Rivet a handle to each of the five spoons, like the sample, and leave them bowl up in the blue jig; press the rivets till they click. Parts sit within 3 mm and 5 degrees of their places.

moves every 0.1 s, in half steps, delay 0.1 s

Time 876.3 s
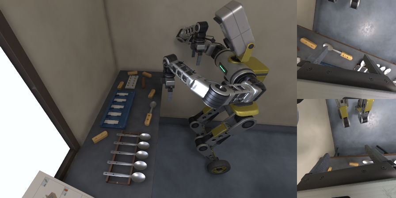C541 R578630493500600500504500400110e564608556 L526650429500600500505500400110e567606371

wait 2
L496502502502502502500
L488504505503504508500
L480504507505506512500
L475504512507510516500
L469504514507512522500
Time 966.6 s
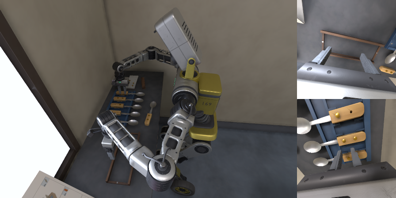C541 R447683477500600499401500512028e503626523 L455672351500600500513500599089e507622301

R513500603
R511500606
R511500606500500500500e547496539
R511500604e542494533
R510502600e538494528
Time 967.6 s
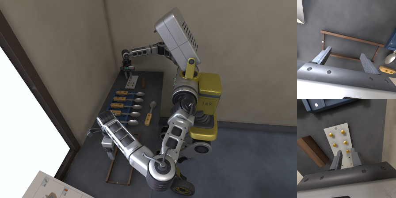C541 R453686529500600500401500512028e524627541 L455672351500600500513500599089e507622301

R500516506
hold
hold
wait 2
R500506500
R500514500
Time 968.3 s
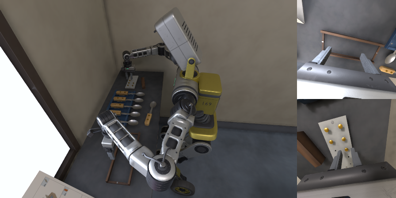C541 R453690532500600500401500512028e524628541 L456672351500600500513500599089e507622301

R500520500
R500518500
R500510500
hold
hold
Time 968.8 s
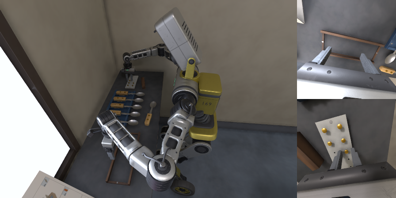C541 R453693532500600500401500512028e524630541 L455672351500600500513500599089e507622301

R500500500500500500473
hold
hold
hold
R500492500
R500478500
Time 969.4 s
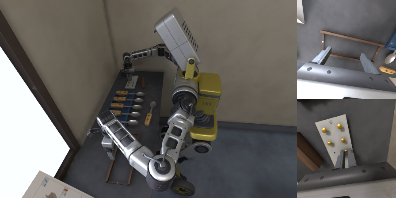C541 R453693532500600500401500512010e524630541 L456672351500600500513500599089e507622301

R497462492
R495450480
R489452459
R486464435
R483478415
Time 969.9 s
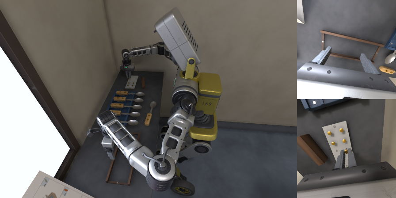C541 R452684528500600500401500512010e523626541 L456672351500600500513500599089e507622301

R478488405
R476496399
R477498397e449492457
R477500397
R477500397 L500500500
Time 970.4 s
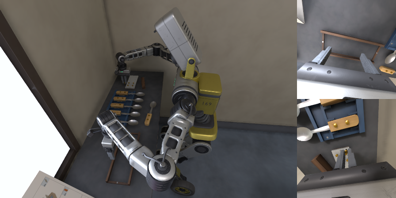C541 R446681502500600500401500512010e512625532 L455671351500600500513500599089e507622301

R477502397
R477500397
R478500399
R478500401
R478502405
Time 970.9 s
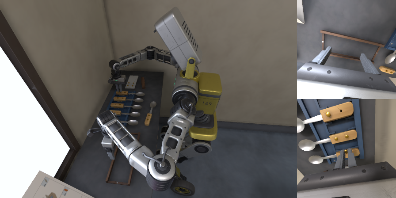C541 R440681475500600500401500512010e499624517 L455672351500600500513500599089e507621301

R480504411
R484506431
R489508457
R495508480
R497504492
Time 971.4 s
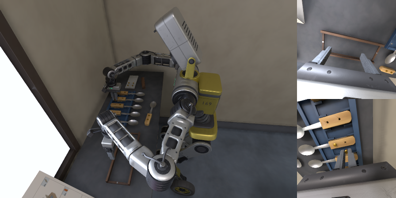C541 R435682455500600500401500512010e492625500 L455672351500600500513500599089e507621301

hold
hold
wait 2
R499502492
R499506484
R499512482
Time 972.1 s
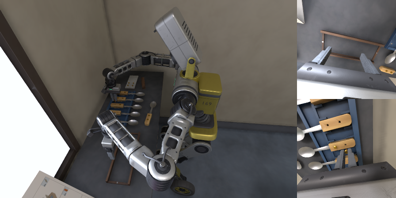C541 R435682454500600500401500512010e491626499 L455671351500600500513500599089e507621301

R497516488
R498518494
R500518498
R500518500
R500518500500500500517
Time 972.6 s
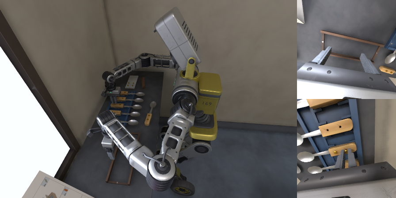C541 R435686451500600500401500512010e490628496 L455671351500600500513500599089e507621301

hold
R500504500
hold
R500498500
R502490500
R506482500
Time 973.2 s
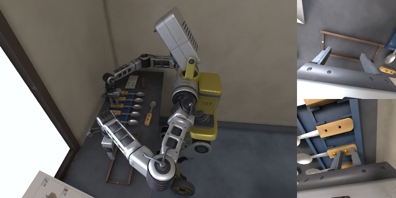C541 R435689451500600500401500512027e490629496 L455671351500600500513500599089e507621301

R516486499
R526494496
R522506497
R512518499
R504526500
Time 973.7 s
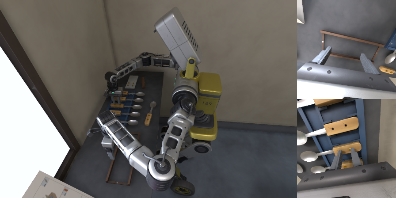C541 R439687450500600500401500512027e491628500 L455671351500600500513500599089e507621301

R502526500
R502534500
R502538500
R502526500
R502510502
